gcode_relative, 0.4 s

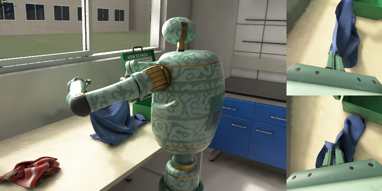R 494 -131 193, 25 0 -97, -80 -56 -20, 9. L 489 176 196, 17 -64 -75, -99 -10 -14, 4. Base. Camera -569 1223 684, 54 -80 -27, -82 -57 3

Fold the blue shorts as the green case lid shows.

T1 G91 G1 X0.1 Y-0.4 Z31.7 A0.0 B0.0 C0.0 S5.3
T2 G91 G1 X-0.2 Y-0.2 Z30.9 A0.0 B0.0 C0.0 S3.2
